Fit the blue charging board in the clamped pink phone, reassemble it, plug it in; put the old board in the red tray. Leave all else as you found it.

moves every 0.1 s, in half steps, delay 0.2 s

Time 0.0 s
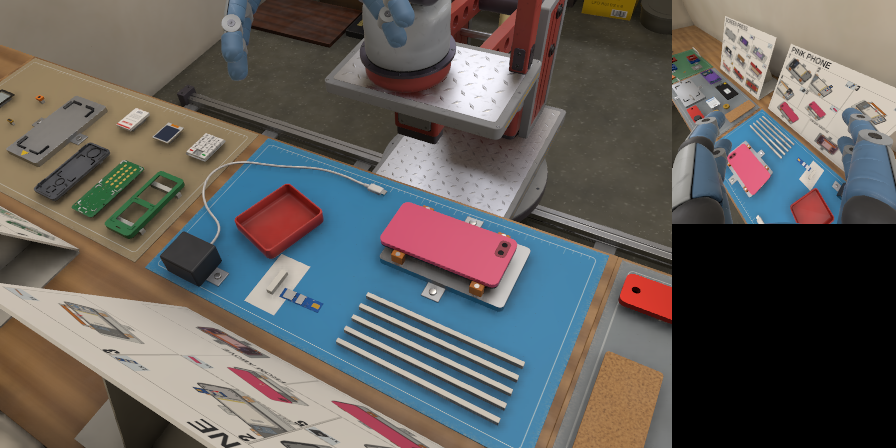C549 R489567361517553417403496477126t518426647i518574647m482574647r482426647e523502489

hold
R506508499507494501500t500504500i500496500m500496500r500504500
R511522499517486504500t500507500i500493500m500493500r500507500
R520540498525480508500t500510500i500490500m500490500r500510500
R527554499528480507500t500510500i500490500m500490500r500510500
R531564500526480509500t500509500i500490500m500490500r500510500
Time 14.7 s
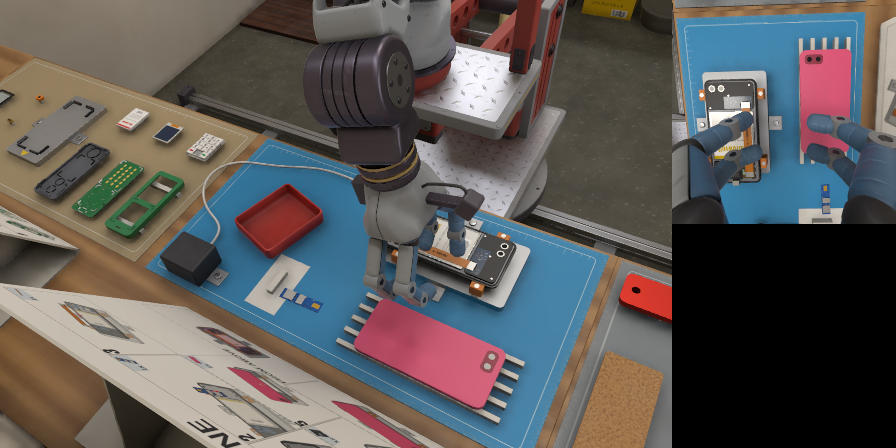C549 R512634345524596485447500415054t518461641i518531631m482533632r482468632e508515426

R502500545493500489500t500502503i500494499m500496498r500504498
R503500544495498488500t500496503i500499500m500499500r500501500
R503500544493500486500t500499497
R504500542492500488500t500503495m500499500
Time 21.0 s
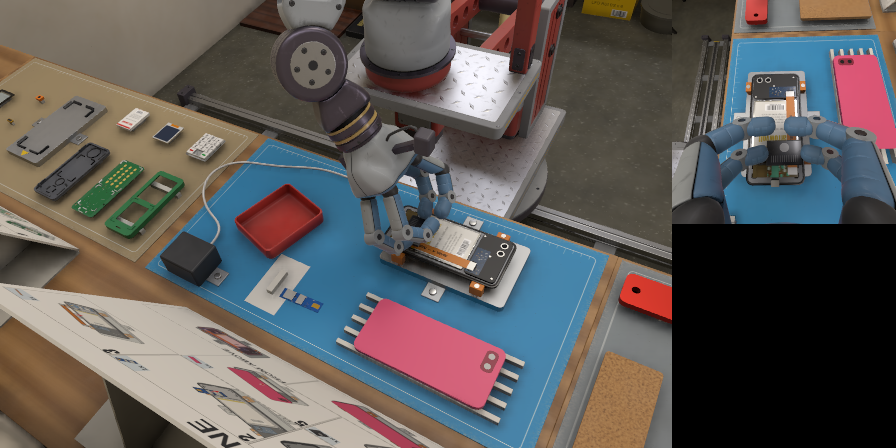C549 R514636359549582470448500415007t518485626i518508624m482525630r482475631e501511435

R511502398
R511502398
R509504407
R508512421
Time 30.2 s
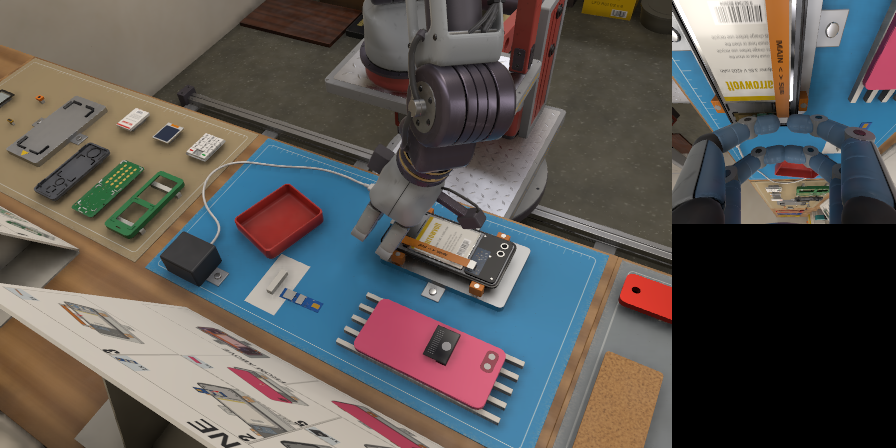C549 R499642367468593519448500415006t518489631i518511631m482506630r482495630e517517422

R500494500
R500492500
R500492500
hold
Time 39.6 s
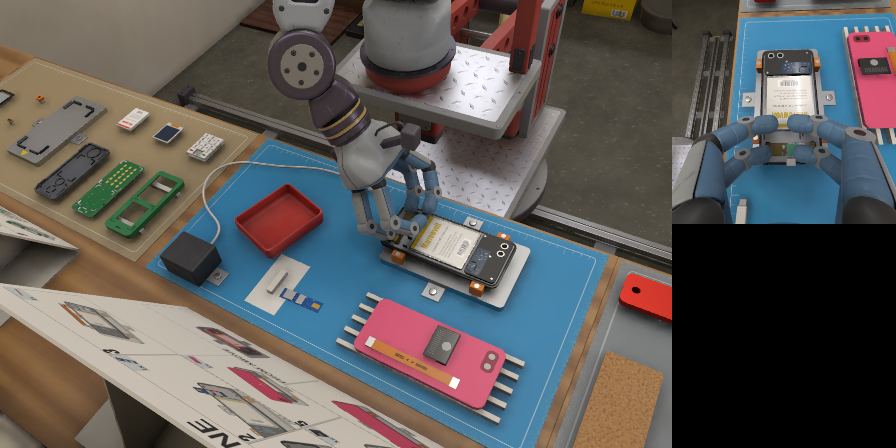C549 R511641369549582470448500415008t518487630i518511631m482517630r482479630e499511436

R500498500t500507496i500489493r500520490
R500496500t500503498i500494497m500484491r500518491
R500494500t500499501i500500501m500490495r500511495
R500496500t500495502i500506503m500496498r500505498
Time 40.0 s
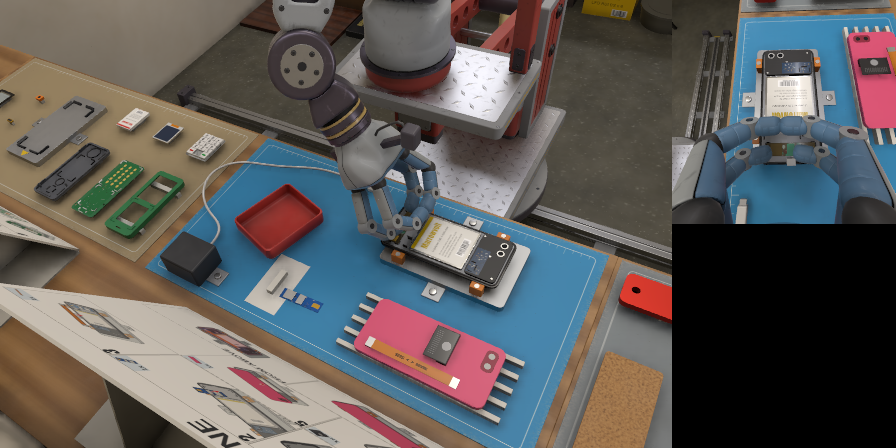C549 R511641369549582470448500415000t518491627i518504626m482517630r482479630e499511436

R500494500t500495503i500507503m500497499r500504499
R500492500t500499501i500502501m500494497r500507497
R500490500t500505498i500493496m500487494r500514494
R498490499t500510494i500486491m500481489r500520489
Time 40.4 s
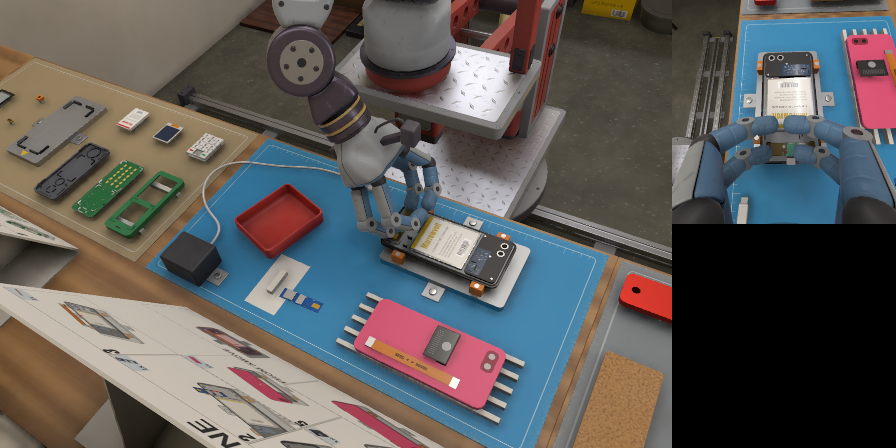C549 R511640369549582470448500415004t518487629i518507628m482517630r482479631e500511437

R498492499t500508495
R500496500t500504498i500494497m500483491r500517491
Rt500499501i500499500m500489495r500511495
Rt500494503i500506503m500496498r500504498
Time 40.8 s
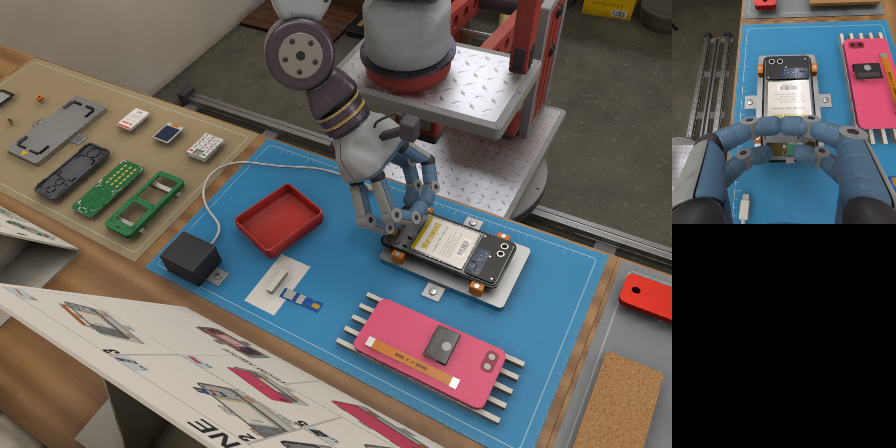C549 R511638369549582470448500415000t518491627i518504626m482517631r482479631e500510439

Ri500507503m500497498
hold
Rt500504498i500496498m500489495r500511495
Rt500509494i500487492m500483490r500517491
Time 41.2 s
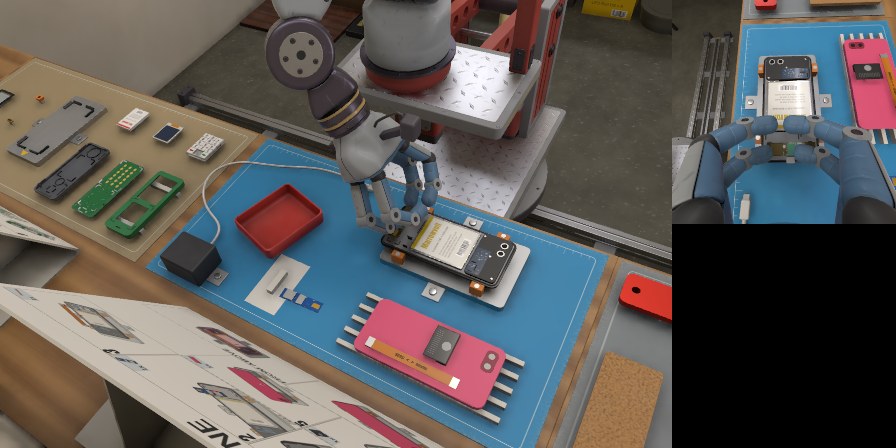C549 R511638369549582470448500415006t518486629i518508628m482518631r482479630e500510439

Rt500510494i500486491m500481489r500519490
Rt500506497i500491494
Rt500501501i500497499m500486493r500514494
Rt500497502i500503502m500492496r500507497
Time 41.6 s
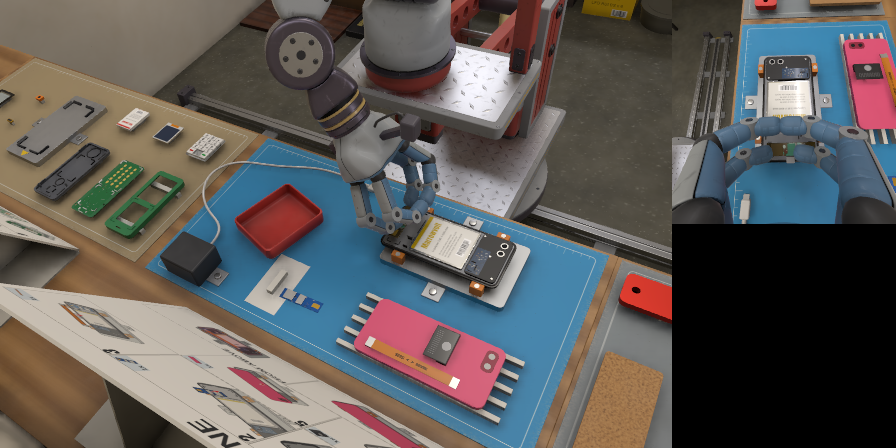C549 R511638369549582470448500415000t518491626i518503626m482518631r482479630e500510439

Rt500494503i500507503m500496499r500503499
hold
Rt500499500i500501500m500493497r500507497
Rt500506497i500491495m500486492r500514493
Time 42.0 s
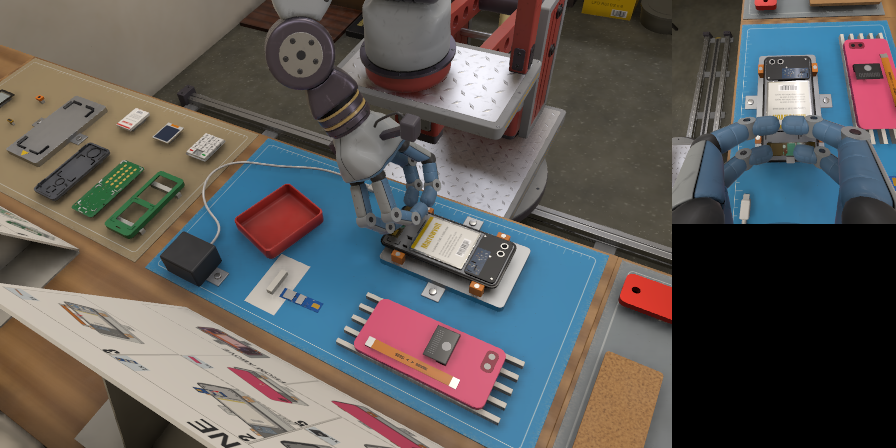C549 R511638369549582470448500415004t518487629i518507628m482518631r482479631e500510439

Rt500510494i500486491m500481488r500519489
Ri500489493
Rt500505498i500493497m500482490r500518491
Rt500500501i500499500m500488494r500512495
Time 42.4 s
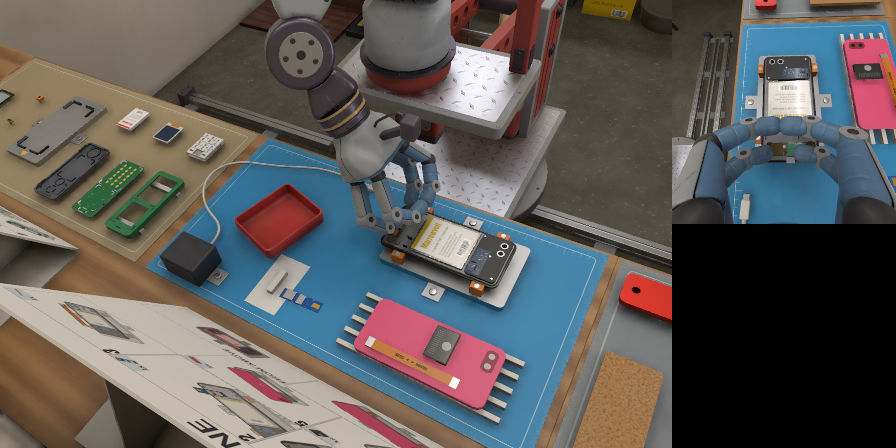C549 R511638369549582470448500415000t518491627i518503625m482517631r482479631e500510439

Rt500495503i500505503m500495498r500506498
Rt500494502i500507503m500497498r500504498
Rt500497501i500505502m500495498r500505498
Rt500504498i500496497m500488494r500512494
Rt500510495i500487492m500482489r500518490
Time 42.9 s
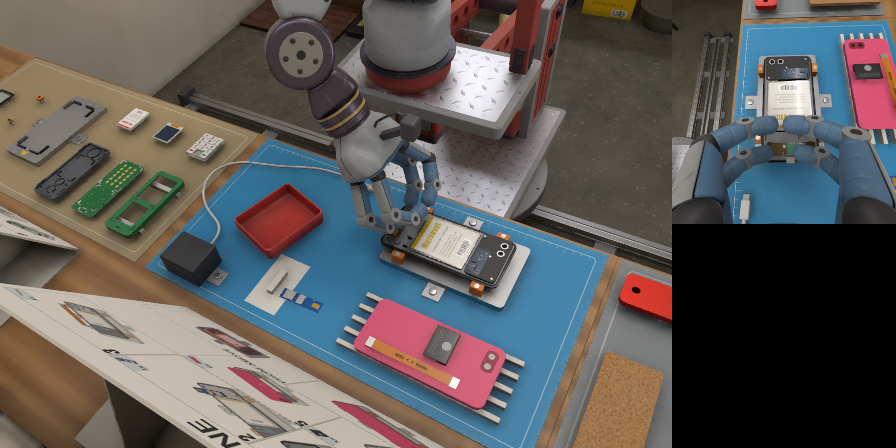C549 R511638369549582470448500415003t518487629i518507628m482517631r482479631e500510439

Ri500487492m500481489r500519489
Ri500492495
Rt500501499i500496498m500486492r500515492
Rt500497501i500503501m500492496r500508496
R486498501501512498500t500494503i500507503m500497498r500504498
R469494503501526498500r500504499
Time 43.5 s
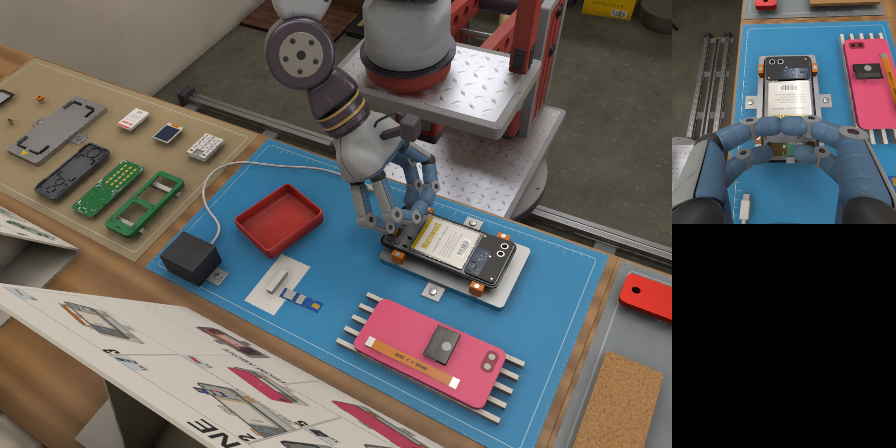C549 R511638369549582470448500415000t518492627i518504626m482517631r482479631e500510439

R451494506500536500500t500500501i500500501m500491496r500509496
R440498507500538500500t500507496i500490495m500485492r500515492
R427502507500540500500t500510494i500486491m500481489r500519489
R421502508500538500500t500507496i500489493
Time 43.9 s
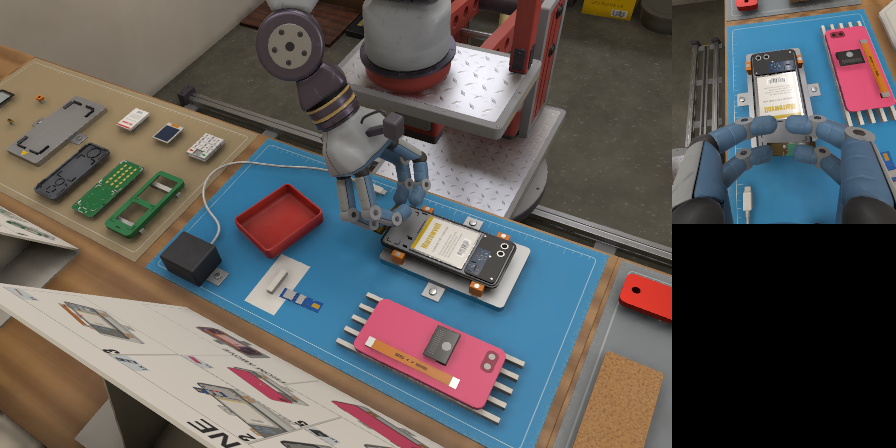C549 R505637369544582463435501424007t518486629i518509628m482518630r482479631e499509442

R418502508500538503500t500502499i500496497m500485492r500515492
R420502506500538503500t500497502i500502501m500491496r500509496
R420502506502540501500t500494503i500507503m500496498r500504498
R420504506500540500500m500496499
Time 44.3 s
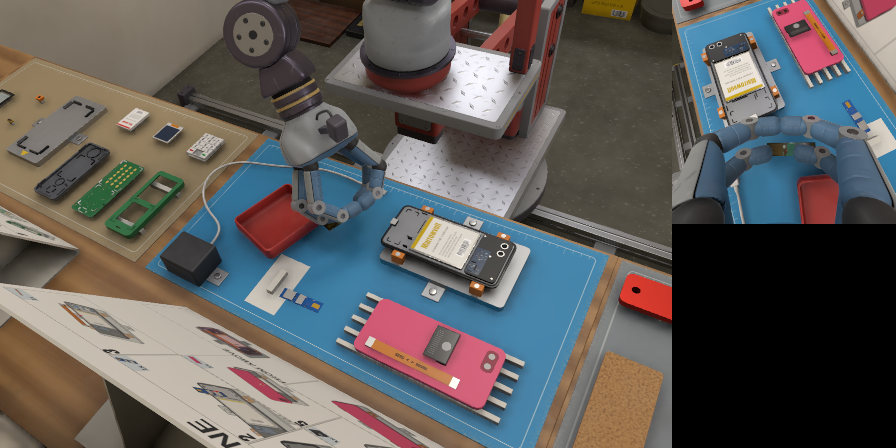C549 R491637370535582454419501441000t518491627i518503626m482518630r482479631e496508445

R425502506500538500500t501500500i500501500m500491496r500509496
R434502505500538503500t500507496i500491495m500485492r500515492
R448504504500538503500t500510495i500486492m500481489r500519490
R463510504500538500500
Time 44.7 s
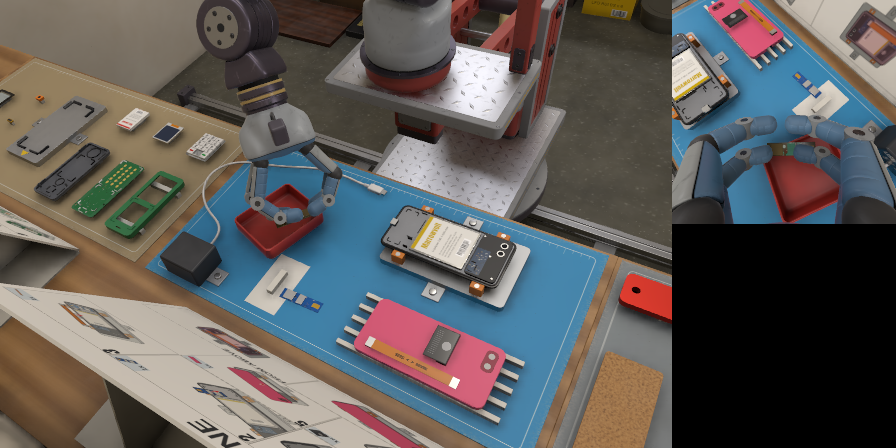C549 R472638371519582446405501469006t518486629i518509628m482518631r482479631e492509447

R479510503500526500500t500504498i500493496m500482489r500518490
R493508502t500499501i500499500m500488494r500512495
Rt500495503i500505503m500495498r500506498
Rt500494502i500507503m500497498r500504498
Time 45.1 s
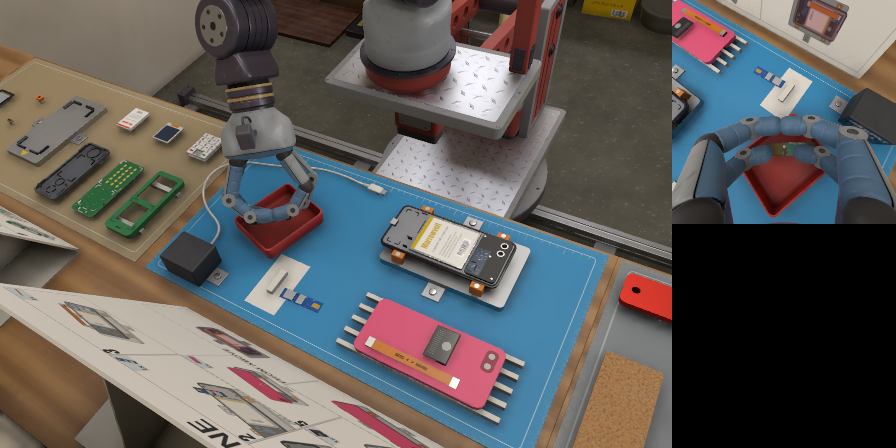C549 R463639372505582443400501493000t518491627i518503626m482517631r482479630e492509447

Rt500497501i500505502m500495498r500505498
Rt500504498i500496497m500488494r500512494
Rt500509495i500487492m500482489r500518490
Rt500509495i500487492m500481489r500519490
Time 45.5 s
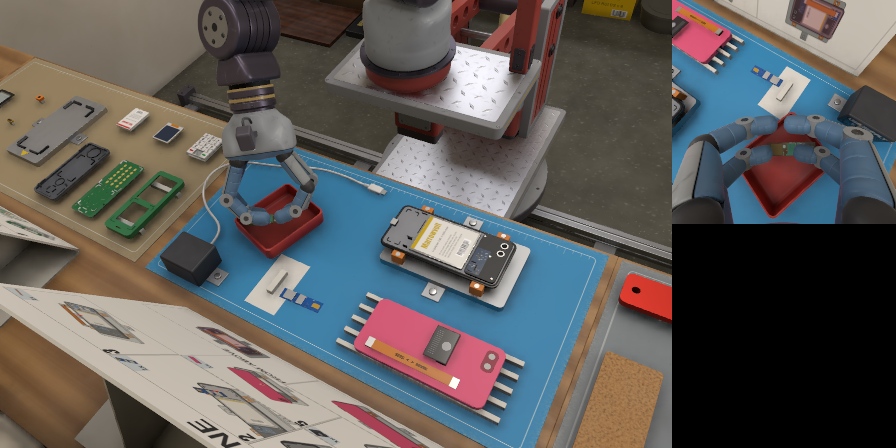C549 R463640372504582443400500494007t518486629i518509629m482518631r482479631e491509447

Ri500492495
Rt500502500i500497499m500486493r500515493
Rt500497502i500503502m500492496r500508497
Rt500494503i500507504m500497499r500504499
Ri500507503
Rt500501499i500499498m500490495r500510495
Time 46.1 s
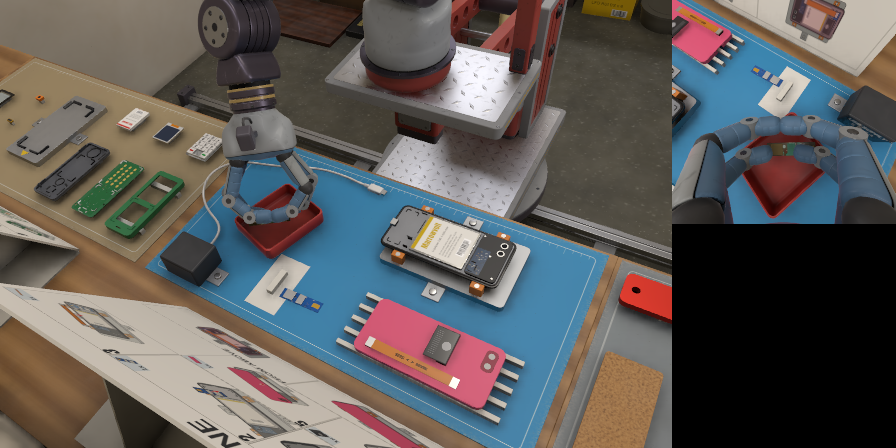C549 R463640372504582443400500493000t518491628i518504626m482517631r482479631e492509447

Rt500508496i500489493m500484491r500517491
Rt500510494i500486491m500481488r500519489
Rt500507496i500490494
Rt500503499i500495498m500484491r500516492
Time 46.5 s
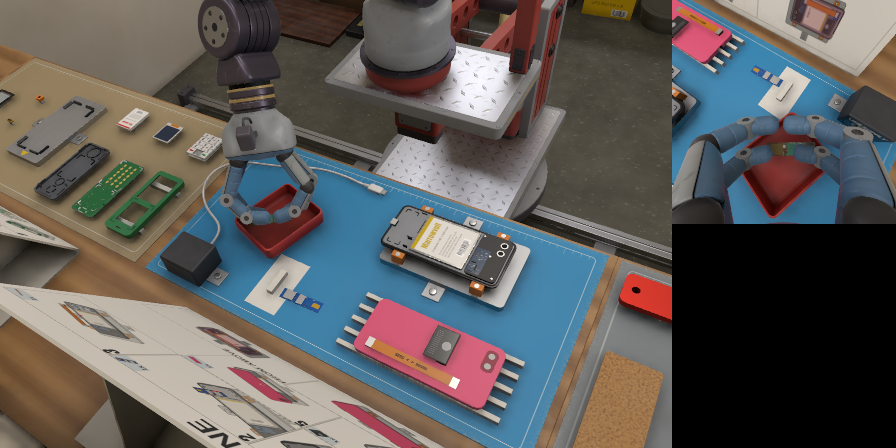C549 R463640372504582443400500493000t518490628i518505626m482517631r482479631e492509447

Rt500498501i500501501m500491495r500510495
Rt500494503i500507503m500496498r500503498
R500502500i500507503
R500506500t500498501i500503501m500494497r500506497
R502510501t500505497i500494496m500488493r500513494
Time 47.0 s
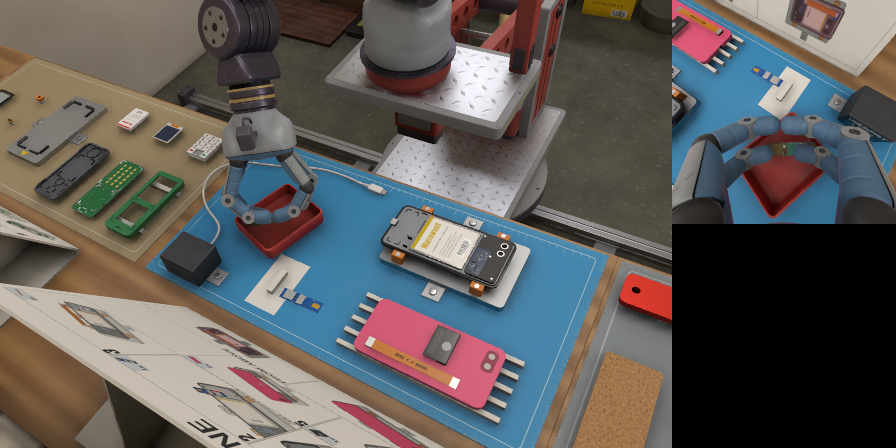C549 R463640372504582443400500493000t518489628i518505627m482518631r482479631e492509447

R502512501500498500500t500510494i500486491m500481489r500519490
R503512500i500488493
R500512500t500504498i500494497m500483490r500518491
R500512500t500500501i500499500m500489494r500512495
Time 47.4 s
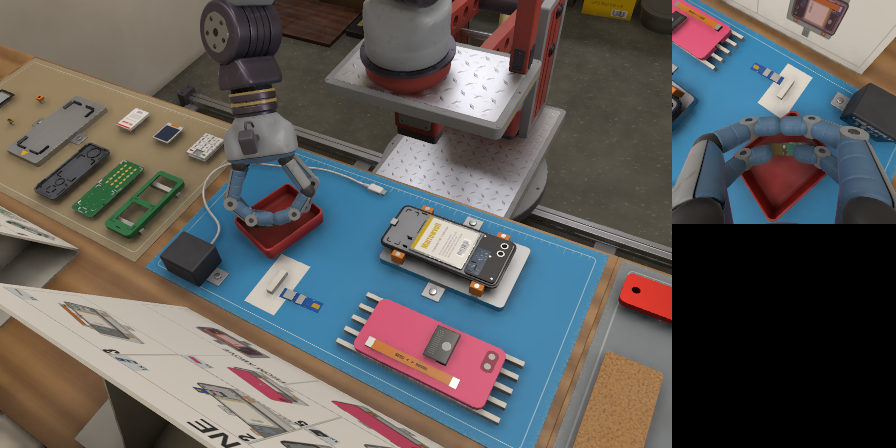C549 R463642372504582443400500493000t518491626i518504625m482517631r482479630e491509446

R500512500t500495503i500506503m500495498r500505498
R500512500t500494503i500507504m500497499r500504499
R500512500i500506503
R500510500t500503498i500496498m500490495r500511495
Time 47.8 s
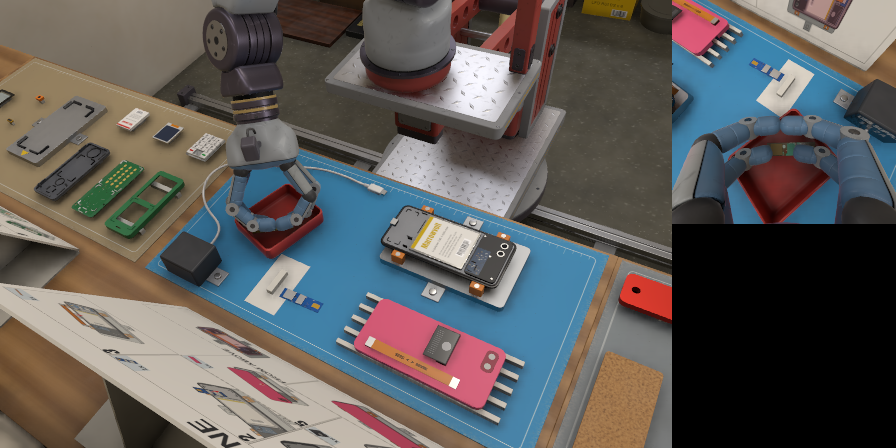C549 R463644372505582443400500493000t518490628i518505626m482517631r482479631e489510444

R500508500t500509495i500487492m500483490r500517491
R500506500t500510494i500486491m500481488r500519489
R500506500t500506497i500491495m500481489
R500500500t500501500i500498499m500487493r500513493
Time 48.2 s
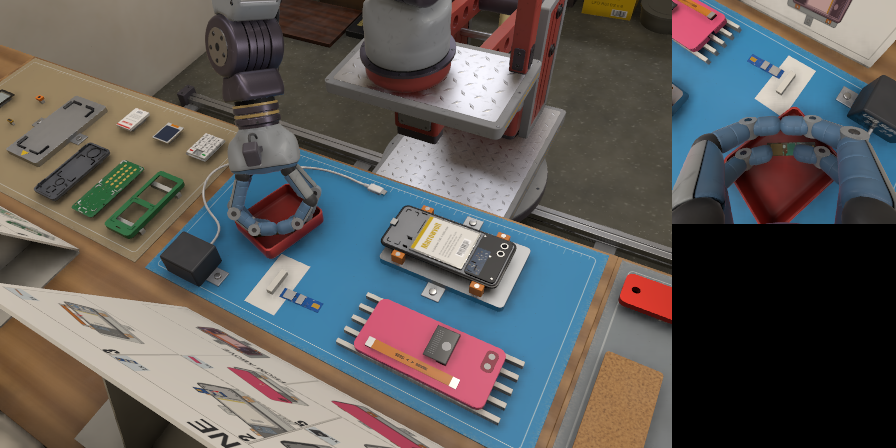C549 R463646372505582443400500493000t518491627i518503626m482517631r482479631e488511442

Rt500497502i500503502m500493497r500507497
Rt500494503i500507503m500497499r500504499
hold
Rt500498502i500504502
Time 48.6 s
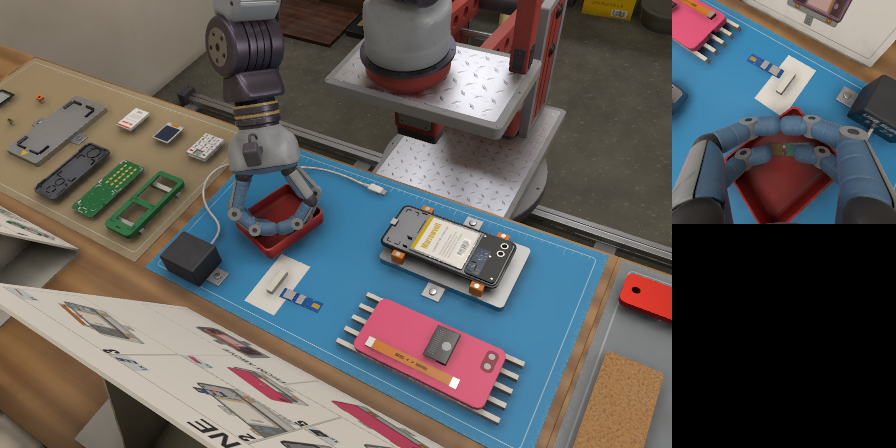C549 R463646372505582443400500493000t518490628i518505627m482517631r482479631e488512442

hold
Rt500503498i500496498m500492496r500508496
Rt500507496i500489494m500486493r500515493
Rt500510494i500486491m500481489r500519489
Rt500507496
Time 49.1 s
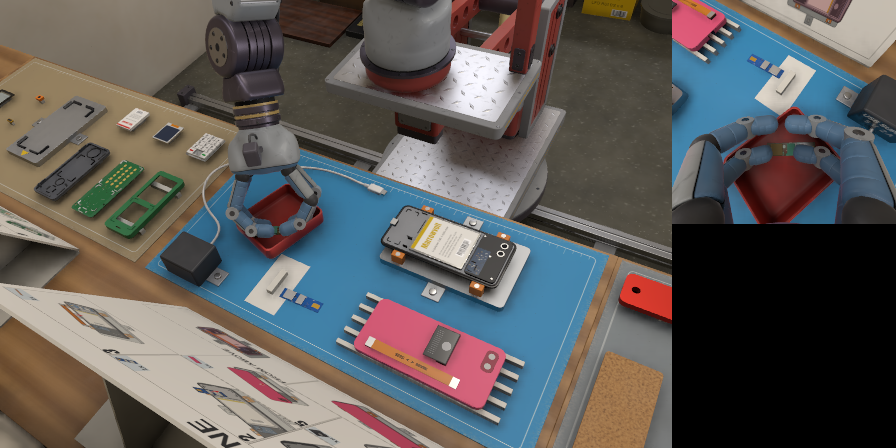C549 R463646372505582443400500493004t518488629i518508628m482517631r482479631e488512442

Rt500504498i500493496m500482490r500518490
Rt500498500i500502499m500490494r500512494
Rt500488504i500515503m500501498r500502498
Rt500484504i500521505m500506500r500497500
Rm500507500r500496500
Rt500495501i500509502m500506501
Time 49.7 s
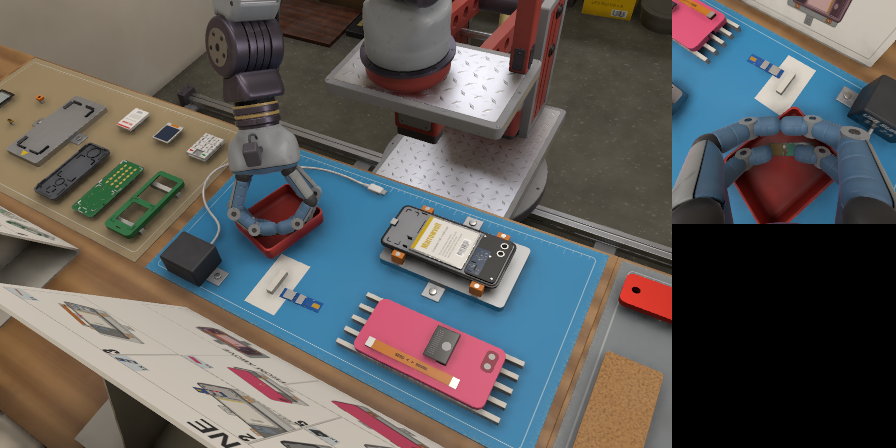C549 R463646372505582443400500493002t518488628i518507626m482518630r482480630e488512442

Rt500499500m500503501
Ri500501500
hold
hold
hold
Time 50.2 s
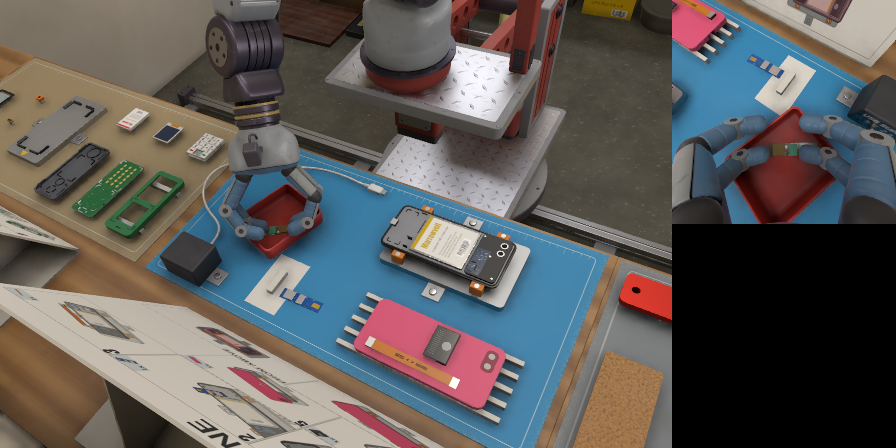C549 R464646372504582443400500493031t518476631i518523630m482524630r482476630e488512442

hold
R500474500
R501448498500496500500t500502500i500498500m500499500r500501500
R504448493500484500500
R504472485500470500500t500505498i500492497m500492497r500508497
R508488475500462500500t500501500i500499500m500499500r500501500
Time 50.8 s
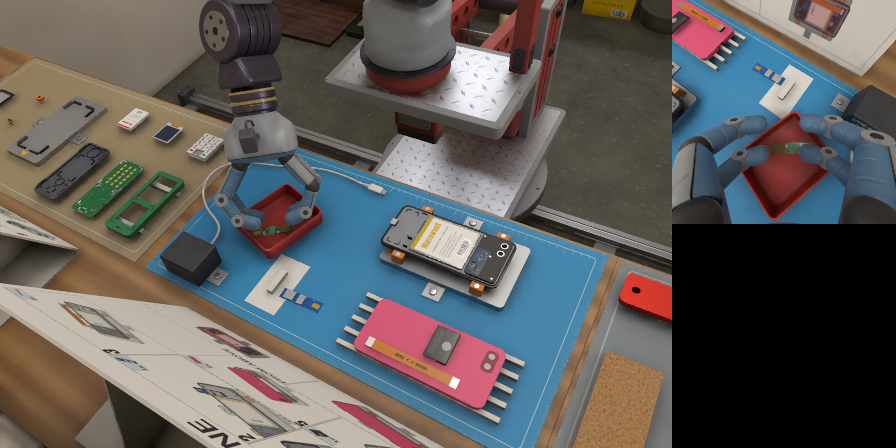C549 R464641372505582443400500492031t518476631i518524630m482524631r482476630e491509446

R514494465500460500500i500498500m500498500r500502500
R518500453500460500500t500504499i500494498m500494498r500506498
R522500448500460500500t500499500i500499500m500499500r500501500
R522502445501460498500t500499500i500503501m500502501r500499501
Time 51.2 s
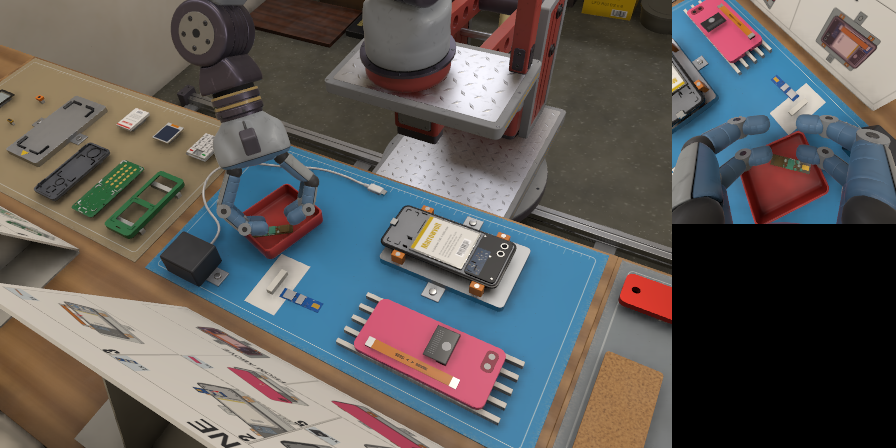C549 R466637367518582446405500468025t518479630i518520630m482520630r482479630e489510445

R523500444498460499500t500498501i500505502r500496502
R522502445498460499500
R521500450498460499500
R517502454500460500500
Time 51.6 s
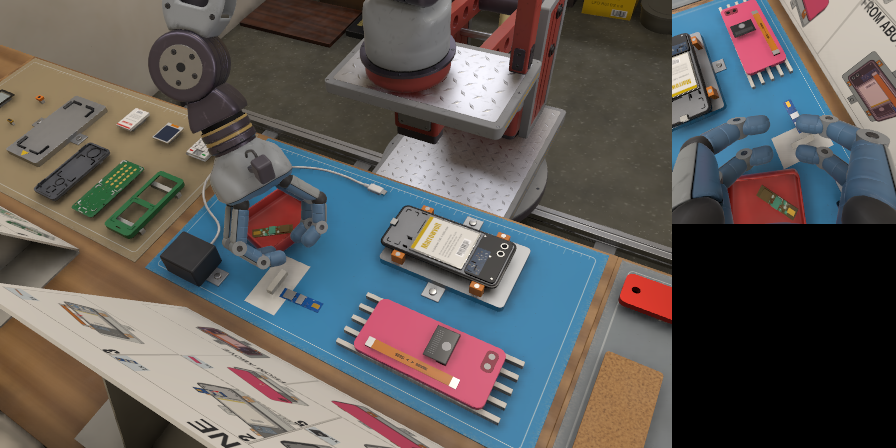C549 R471637355534582454420500440025t518479630i518520630m482520630r482480630e486515436

R516502462500460500500
R511510470500462500500
R505516481498464499500
R502522491498476499500
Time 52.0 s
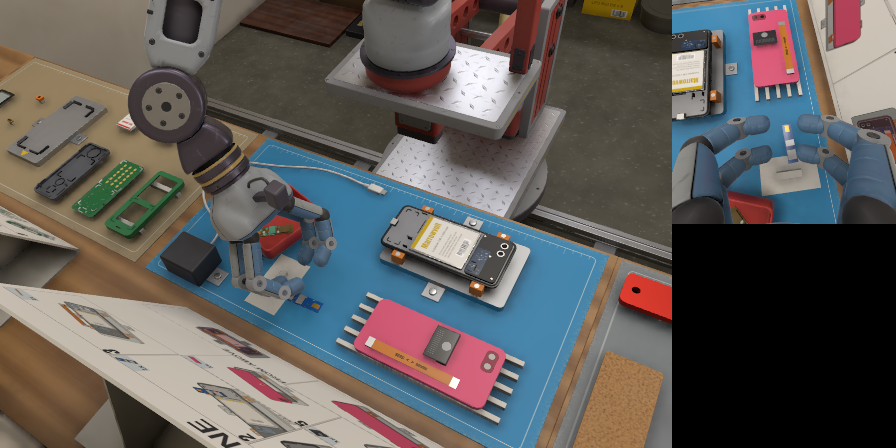C549 R476637346546582467441500419026t518479631i518521630m482521630r482479630e483521427

R501524498
R502516501
hold
hold
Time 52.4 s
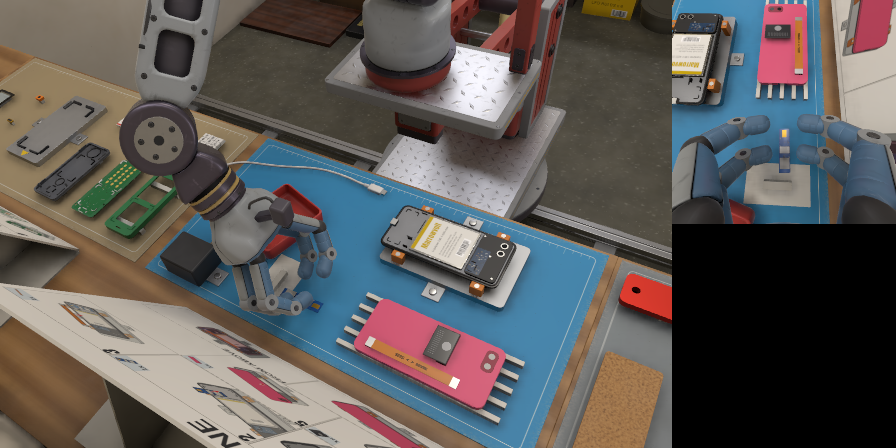C549 R476642345551582473453500412026t518479631i518521630m482521630r482479630e480526420

hold
R500502500
R499508502
R497512500
R497512500
R500512500
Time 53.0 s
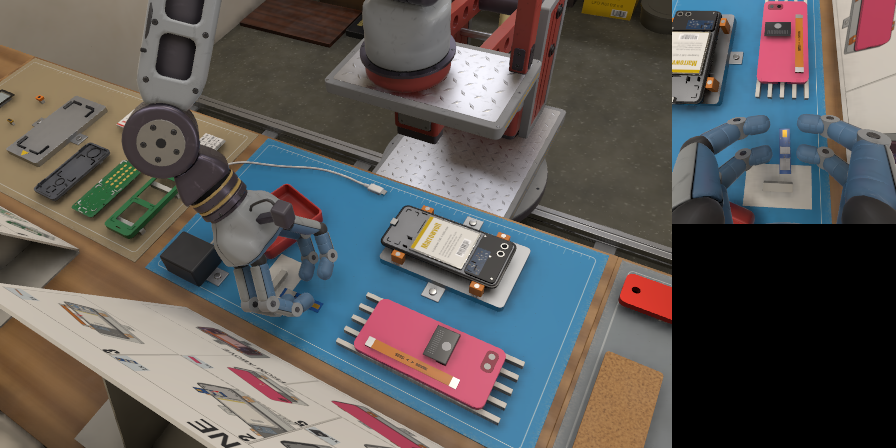C549 R476643345550582473453500412026t518479631i518521630m482521630r482479630e480526420

R500512500
R500512500
R500508500
R500508500
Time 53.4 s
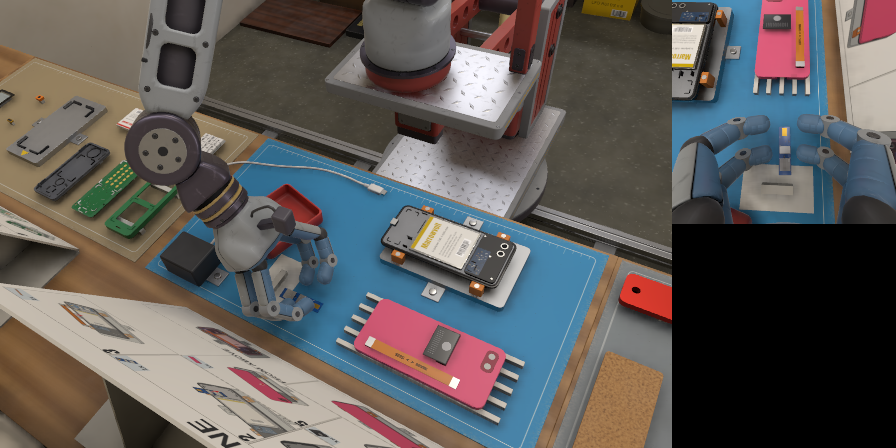C549 R476645345550582473452500412026t518479631i518521630m482521630r482479630e479527419

R500508500
R500508500
R500506500
R500500500
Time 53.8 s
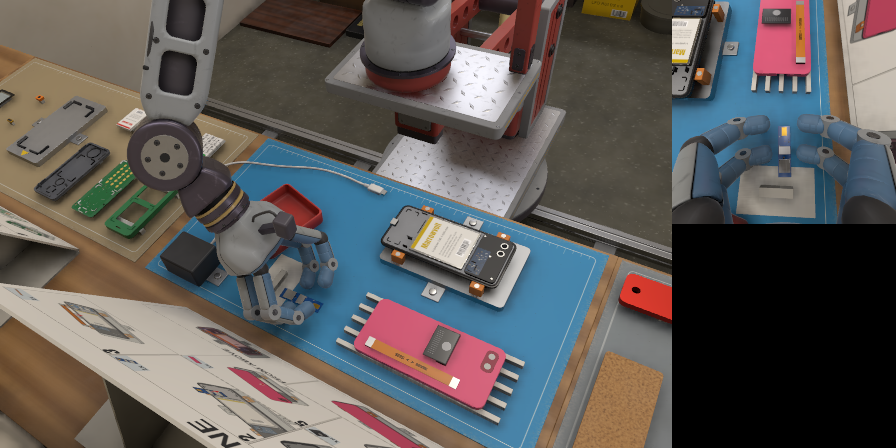C549 R476647345550582473453500412026t518479631i518521630m482521630r482479630e478528418

hold
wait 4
Rt500503500i500499500m500499500r500501500
Rt500507500i500495500m500495500r500505500
hold
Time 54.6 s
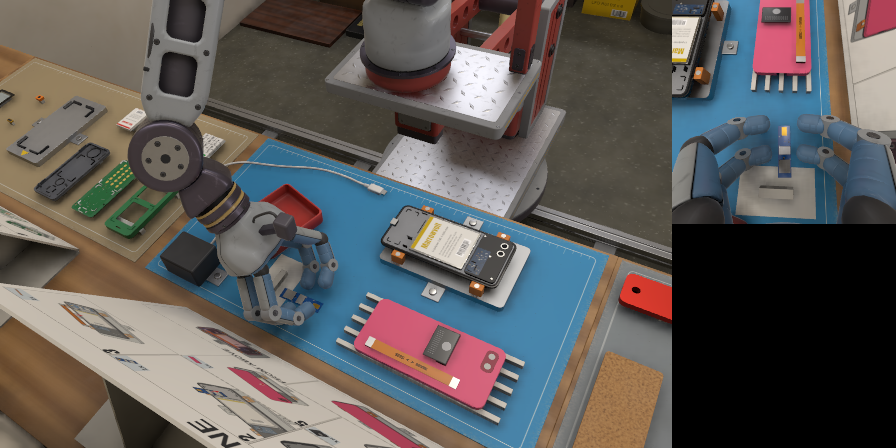C549 R476647345550582473452500412026t518479631i518521630m482521630r482479630e478528418

Ri500495500m500495500r500505500
Rt500502500i500495500m500495500r500505500
Rt500502500i500495500m500495500r500505500
Rt500502500i500495500m500495500r500505500
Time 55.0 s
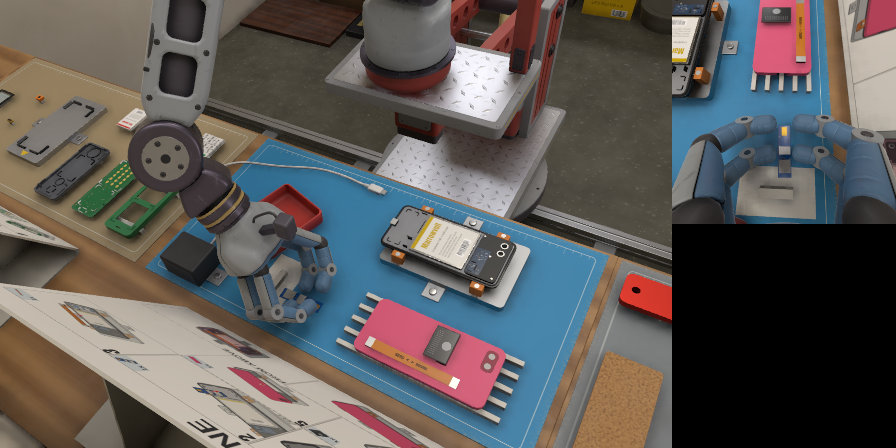C549 R476647345550582473452500412014t518486631i518516630m482516630r482484630e478528418

Rt500503500i500495500m500495500r500505500
Rt500503500i500495500m500500501r500500501
Rt500504500i500495500m500500499r500500499
Rt500504500i500495500m500500499r500500499
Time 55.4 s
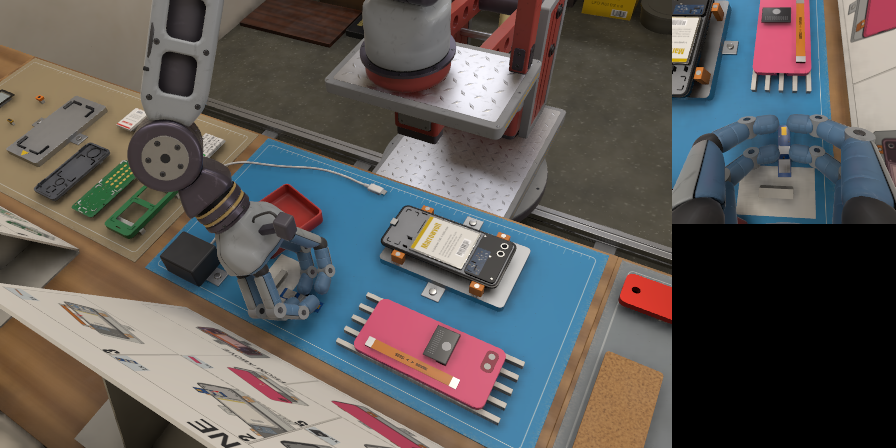C549 R476647345550582473452500412005t518489631i518510631m482512631r482487631e478528418

Rt500504500
Rt500504500
Rt500500499i500497498m500497499r500503499
Rt500500498
Rt500501498i500495497m500495498r500505498
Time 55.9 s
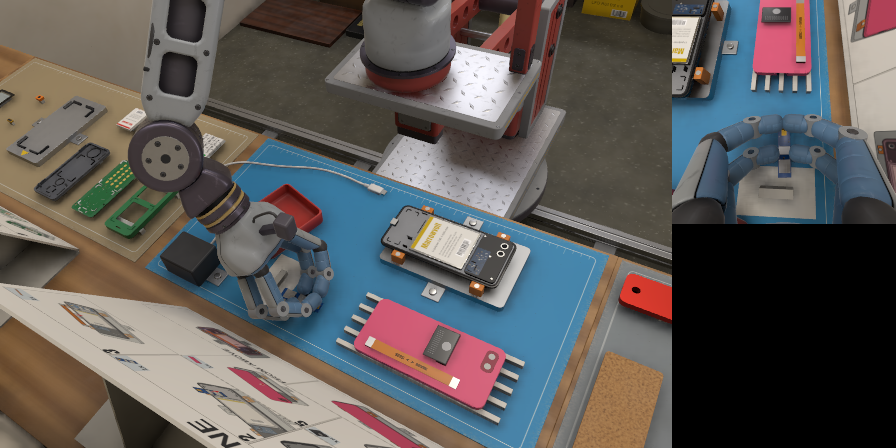C549 R476647345550582473452500412000t518493631i518506631m482513631r482487631e478528418

R500498500i500496498
hold
R500500500
hold
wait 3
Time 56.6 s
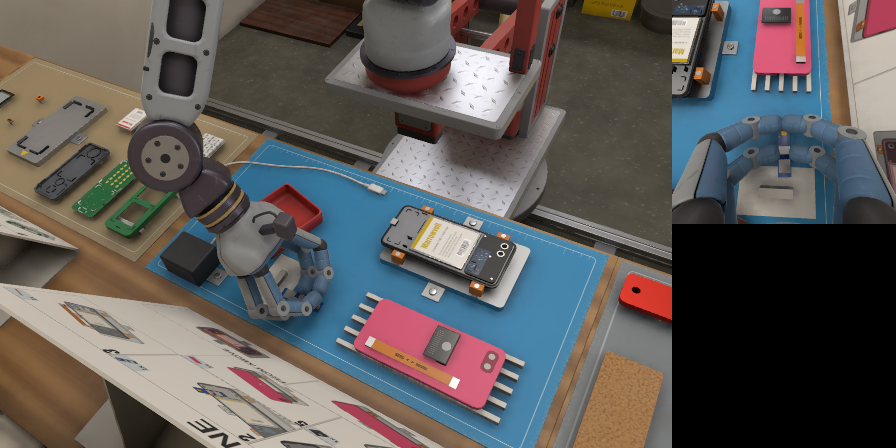C549 R476647345550582473452500412000t518492630i518505630m482513631r482487631e478528418

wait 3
R500498500
hold
R500498500
R500498500i500497498
R500496500
R500492500t500501499
R500488500i500498499
